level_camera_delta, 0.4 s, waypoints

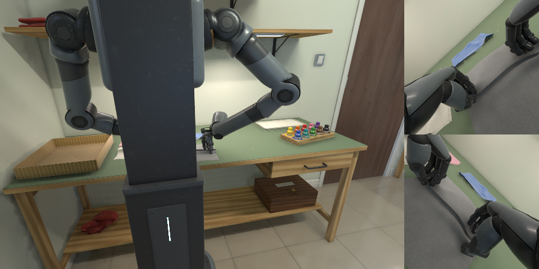R 24 473 1012, -1 100 1, -38 -1 93, 36, tips 17 11 123, 26 71 124, 6 58 125, -13 57 121. L -150 472 989, 1 100 -1, 8 -1 -100, 0, tips 17 -44 121, 25 -60 124, 6 -55 124, -13 -53 121. Base. Camera 489, -1 36 93, 100 2 0

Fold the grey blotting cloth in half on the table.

R501504499500500499497t501500500i500501500m500492500r500492500 L500501500500500500500t503477488i499515494m500510496r500500500 B500500501
